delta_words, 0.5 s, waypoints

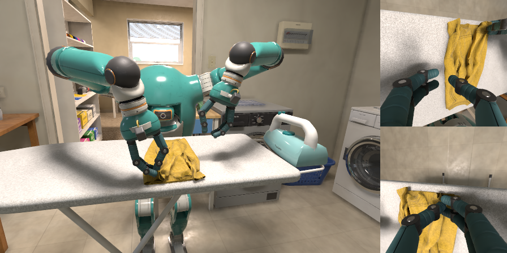R -84 246 478, 25 97 5, -92 25 -29, 0, tips 0 -4 145, 12 3 148, -12 1 146. L 66 188 617, -34 94 -6, -93 -35 -14, 16, tips 0 17 145, 12 -16 146, -12 -16 147. Camera 1165, 1 28 96, 100 -2 0

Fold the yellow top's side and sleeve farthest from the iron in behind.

R down 6 away 3 cw 3 tipleft 4t500526483i500476486m500480489 L right 0 open 1t500501500i500500500m500500500
